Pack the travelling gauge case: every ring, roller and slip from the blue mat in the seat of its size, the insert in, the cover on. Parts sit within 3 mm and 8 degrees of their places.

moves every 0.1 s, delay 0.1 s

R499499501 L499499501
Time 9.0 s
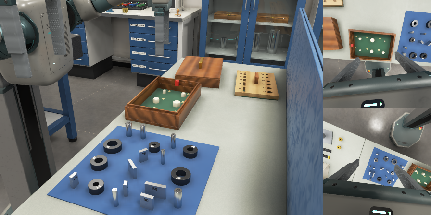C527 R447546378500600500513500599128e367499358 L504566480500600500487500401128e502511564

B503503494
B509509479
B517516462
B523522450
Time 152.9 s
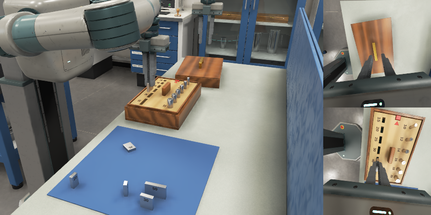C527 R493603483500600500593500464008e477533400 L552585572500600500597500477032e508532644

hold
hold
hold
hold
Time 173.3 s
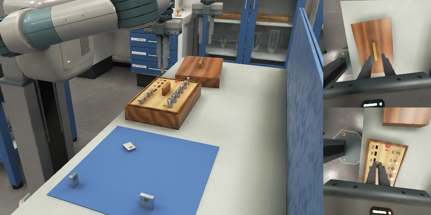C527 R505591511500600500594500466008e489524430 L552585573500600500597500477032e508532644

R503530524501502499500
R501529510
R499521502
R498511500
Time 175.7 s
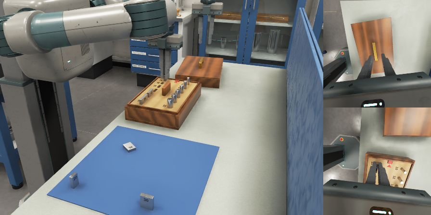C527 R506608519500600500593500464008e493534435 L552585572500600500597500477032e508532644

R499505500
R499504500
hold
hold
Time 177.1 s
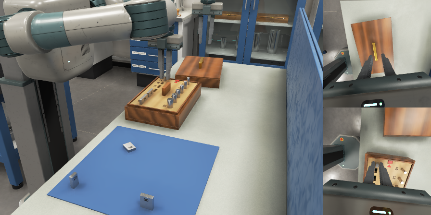C527 R506603518500600500593500464016e492532435 L552585573500600500597500477032e508532644

R488464473500500500505
R482473457e483482459
R477486445
R474495439500501500500
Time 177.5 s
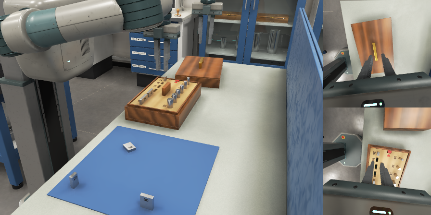C527 R501595506501600500593500464021e487525422 L552585572500600500597500477032e508532644

R473500438
R474502438
R474503438
R473504437
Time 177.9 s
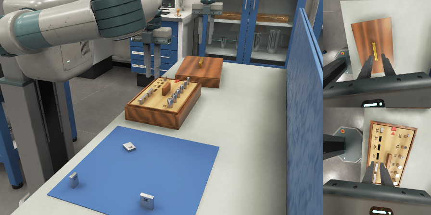C527 R493595485501600501593499463021e476527401 L552585572500600500597500477032e508532644

R473504437499501501500e456508443
R473504437e452508446
R474503438e448508448
R474503438e444511450
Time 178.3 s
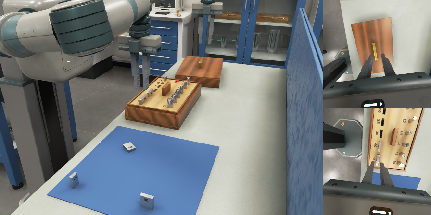C527 R484597463501600500593499463021e460530381 L552585572500600500597500477032e508532644

R474503438e440512453
R473504437499501501500e436514456
R473503437e432514459
R473503438e430515464
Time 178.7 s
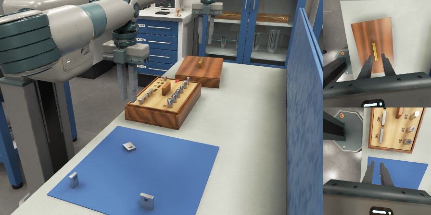C527 R474598438500600500593500462021e437534365 L552585572500600500597500477032e508532644

R474503438500501500500e427514470
R474503438
R474503438
R474503438499501500500
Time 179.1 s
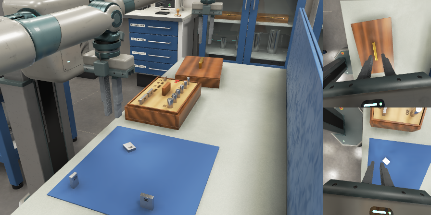C527 R467599419500600501592500461021e411539355 L552585572500600500597500477032e508532644

R474504438
R474504439
R474505439
R475507440
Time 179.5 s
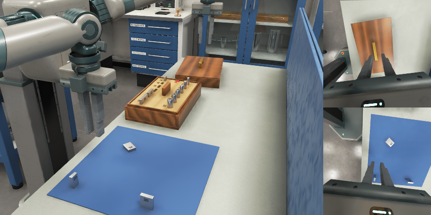C527 R457601395501600501592500461021e386545353 L552585572500600500597500477032e508532644

R477513445
R480521454499501500500
R486525467
R492526482
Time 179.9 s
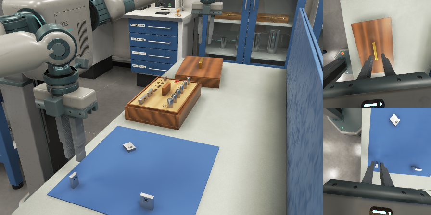C527 R451609380500600501592500460021e371549354 L552585572500600500597500477032e508532644

R496520493
R499511498499500500500
hold
hold
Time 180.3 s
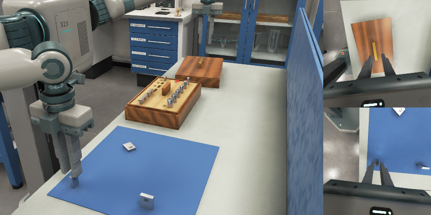C527 R451613379500600500592500460021e369550355 L552585572500600500597500477032e508532644

R499499501
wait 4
R500499502
hold
hold
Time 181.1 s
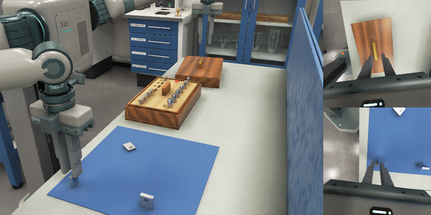C527 R451613379500600500592500460021e369550355 L552585572500600500597500477032e508532644

R499499501
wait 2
R499506500
R499512500
R499515501
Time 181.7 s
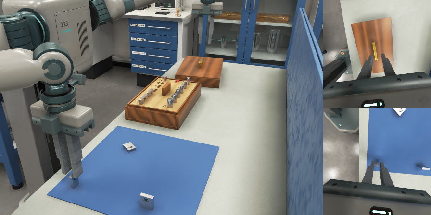C527 R451615379500600500592500460021e369550355 L552585572500600500597500477032e508532644

R499513501
R499508501
hold
hold
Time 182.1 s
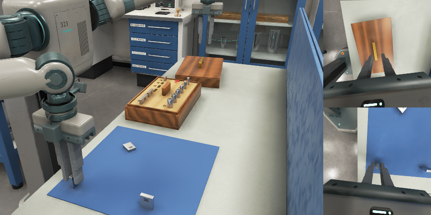C527 R451618379500600500592500460021e369551355 L552585572500600500597500477032e508532644

R499499500500500500479
hold
hold
hold
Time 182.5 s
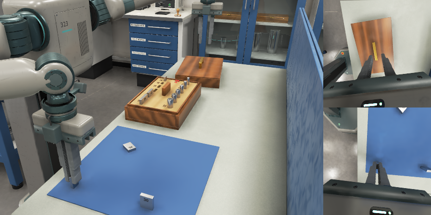C527 R451618379500600500592500460008e369551355 L552585572500600500597500477032e508532644

R499497501
R500488502
R501477504
R505469515
R510466528e526489496 Le501500499
